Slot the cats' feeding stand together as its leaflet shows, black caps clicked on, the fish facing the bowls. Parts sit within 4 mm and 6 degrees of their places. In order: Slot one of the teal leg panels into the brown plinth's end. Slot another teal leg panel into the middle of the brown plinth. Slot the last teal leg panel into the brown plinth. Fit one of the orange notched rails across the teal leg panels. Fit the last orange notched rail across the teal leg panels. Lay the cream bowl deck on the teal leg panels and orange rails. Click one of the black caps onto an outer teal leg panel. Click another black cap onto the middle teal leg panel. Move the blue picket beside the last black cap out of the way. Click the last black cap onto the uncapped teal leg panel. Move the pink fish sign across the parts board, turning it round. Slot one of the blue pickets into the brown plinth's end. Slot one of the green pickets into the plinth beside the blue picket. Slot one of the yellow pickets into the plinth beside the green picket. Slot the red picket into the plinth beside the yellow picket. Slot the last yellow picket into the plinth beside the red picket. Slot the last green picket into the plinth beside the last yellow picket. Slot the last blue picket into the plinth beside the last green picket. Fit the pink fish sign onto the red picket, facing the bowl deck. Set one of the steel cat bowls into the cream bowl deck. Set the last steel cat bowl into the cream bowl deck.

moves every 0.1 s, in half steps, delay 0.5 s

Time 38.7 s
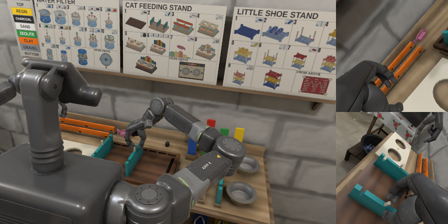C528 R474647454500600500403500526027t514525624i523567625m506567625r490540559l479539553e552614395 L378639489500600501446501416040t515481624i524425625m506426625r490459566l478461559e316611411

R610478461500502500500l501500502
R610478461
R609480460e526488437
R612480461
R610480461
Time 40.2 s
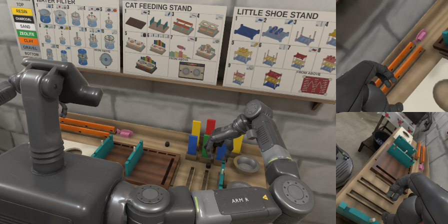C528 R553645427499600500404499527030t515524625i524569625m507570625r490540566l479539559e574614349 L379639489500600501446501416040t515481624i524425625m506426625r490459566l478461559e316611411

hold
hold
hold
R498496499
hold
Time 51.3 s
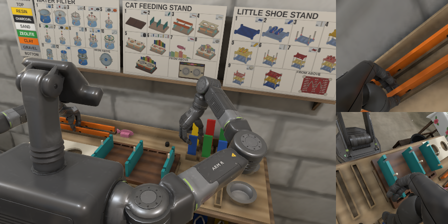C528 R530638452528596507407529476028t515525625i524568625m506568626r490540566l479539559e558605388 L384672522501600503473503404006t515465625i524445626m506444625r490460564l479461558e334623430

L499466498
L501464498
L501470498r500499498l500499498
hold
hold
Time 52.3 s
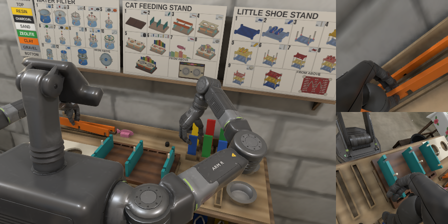C528 R530638452528596507407529476028t515525625i524568625m506568626r490540566l479539559e558605388 L384664522501600503473503404005t515464624i523445626m506444625r490459557l478459551e334620430

L548448472496500501500
L577456456494500502500r500498500
L593466445494500500500e524486520
L597468444492500500500e532484524
L594468443492500500500e539484529
L595468445492500500500
L595470445492498500500
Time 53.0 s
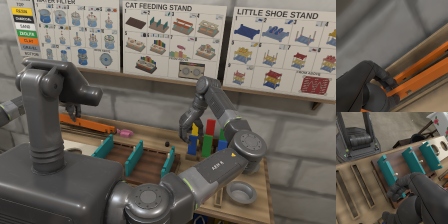C528 R530638452528596507407529476028t515525625i524568625m506568626r490540566l479539559e558605388 L390656518501600501473501404005t515464624i523445626m506444625r490458556l478458551e336618432

L597474444492500500500
L597480444492500500500
L596486442491500498500e564488528
L596492442491500498500e568488527
L595494445492500500500
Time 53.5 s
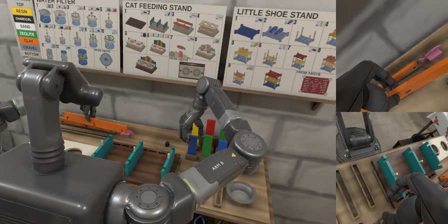C528 R530638452528596507407529476028t515525625i524568625m506568626r490540566l479539559e558605388 L414648504500600495474495404005t515464624i523445626m506444625r490457556l478458550e345614439

L595498445492500500500
L595496445492498500500
L595498445492498500500
L591500446492500500500e584494510
L569512458e559500504
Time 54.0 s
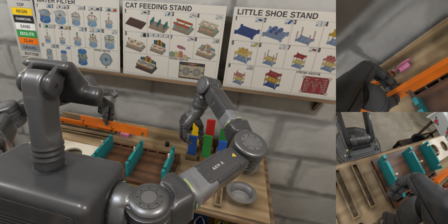C528 R531638452528596507407529476028t515525625i524568625m506568626r490540566l479539559e558605388 L440645489501599487474488404005t515464624i523445626m506444625r490457556l478458550e362612446

L542520472498500499500
L517518487
hold
L498498499499500498500
hold
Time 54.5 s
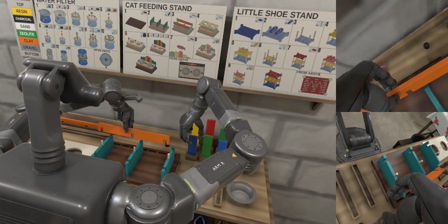C528 R531638452528596507407529476028t515525625i524568625m506568626r490540566l479539559e558605388 L464645476500598480475481405005t515464624i523445626m506444625r490457556l478458550e382611449

hold
hold
hold
L494498502
Lt501485495i498510496m500505498
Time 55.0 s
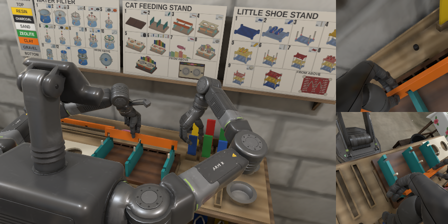C528 R531638452528596507407529476028t515525625i524568625m506568626r490540566l479539559e558605388 L468648473501598479475480405005t515464624i523445626m506444625r490457556l478458550e383613449

L496498499
hold
hold
hold
L497496497503496503500
L499496496504492505500
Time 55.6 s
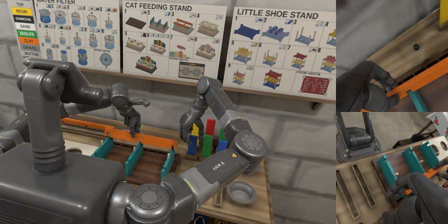C528 R531638452528596507407529476028t515525625i524568625m506568626r490540566l479539559e558605388 L467648474501598479475480405005t514464624i523445626m506444625r490457556l478458550e383613449

L499498496
L499500498501498502500
L498500499
hold
hold
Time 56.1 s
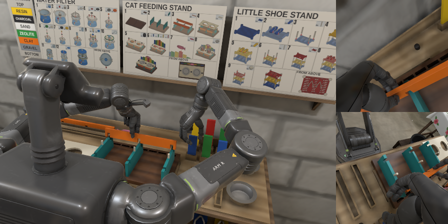C528 R531638452528596507407529476028t515525625i524568625m506568626r490540566l479539559e558605388 L467648473500598481478481404005t514464624i523445626m506444625r490457556l478458550e384612449

L498498499500498500500
L498500499501496502500
L498502499
L498504499t503485495m500506497
L498506499
L498508499
L498506499
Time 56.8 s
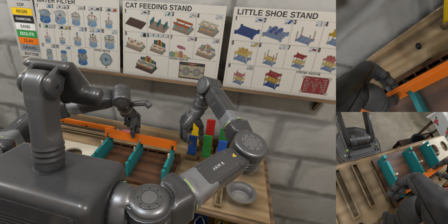C528 R531638452528596507407529476028t515525625i524568625m506568626r490540566l479539559e558605388 L467649473499598481480481404005t514464624i523445626m506444625r490457556l478458550e385612449

hold
hold
hold
L498508499
L498520499499502498500
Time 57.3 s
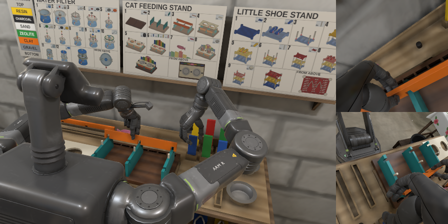C528 R531638452528596507407529476028t515525625i524568625m506568626r490540566l479539559e558605388 L467651473498598481481481404005t514465624i523445626m506444625r490457556l478458550e385613449

L498520499
L498510501
L499502504
L500502506
L500500506501500498500
L499500504503500497500
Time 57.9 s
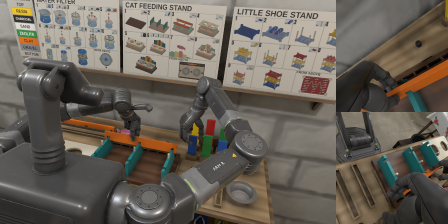C528 R531638452528596507407529476028t515525625i524568625m506568626r490540566l479539559e558605388 L467654473499598481480481404005t514465624i523445626m506444625r490457556l478458550e384615449

L498500501510500497500
L497502497517500495500
L496504493521500494500
L495508491521500494500
L495512491517498495500t504484495i499508497m500505498e487506499
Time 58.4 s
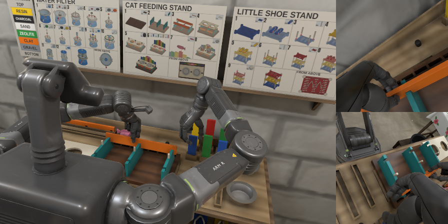C528 R531638452528596507407529476028t515525625i524568625m506568626r490540566l479539559e558605388 L468655474499598481479481404005t514465624i523446626m506444625r490457556l478458550e384616449

L496514493513498496500e489506499
L496512495507500496500e496504499
L497510497e496506499
Le500506500
L498500499500500500500
